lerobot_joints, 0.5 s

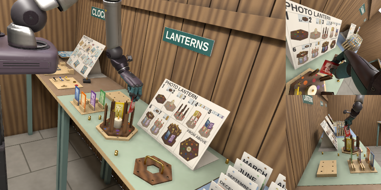R joints 1 54 9 113 78 -44 -22, 505 -51 202, 4 -6 -100, 53 -84 8, 0, tips 13 40 124, 25 51 126, 8 53 126, -10 41 61, -19 36 58. Torso joints 976. Base. Camera -32 -948 646, 51 78 -37, 86 -49 16
{"j1.pos": 0.7, "j2.pos": 53.9, "j3.pos": 9.5, "j4.pos": 112.8, "j5.pos": 78.1, "j6.pos": -44.1, "j7.pos": -22.3, "grip.pos": 0, "thumb_x.pos": 13.5, "thumb_y.pos": 40.2, "thumb_z.pos": 123.8, "index_x.pos": 25.4, "index_y.pos": 50.7, "index_z.pos": 125.6, "middle_x.pos": 8.0, "middle_y.pos": 52.8, "middle_z.pos": 125.8, "ring_x.pos": -10.2, "ring_y.pos": 40.6, "ring_z.pos": 61.2, "little_x.pos": -19.2, "little_y.pos": 36.3, "little_z.pos": 58.5, "t1.pos": 976.3, "forward.pos": 0.0, "left.pos": 0.0, "turn_left.pos": 0.0}

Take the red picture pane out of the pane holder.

{"j1.pos": -0.3, "j2.pos": 66.7, "j3.pos": 7.7, "j4.pos": 106.9, "j5.pos": 70.0, "j6.pos": -45.1, "j7.pos": -12.9, "grip.pos": 0, "thumb_x.pos": 18.3, "thumb_y.pos": 67.6, "thumb_z.pos": 110.6, "index_x.pos": 20.8, "index_y.pos": 39.0, "index_z.pos": 120.6, "middle_x.pos": 4.5, "middle_y.pos": 37.3, "middle_z.pos": 117.1, "ring_x.pos": -10.5, "ring_y.pos": 40.7, "ring_z.pos": 60.6, "little_x.pos": -18.5, "little_y.pos": 35.3, "little_z.pos": 59.7, "t1.pos": 975.8, "forward.pos": 0.0, "left.pos": -0.1, "turn_left.pos": 0.0}
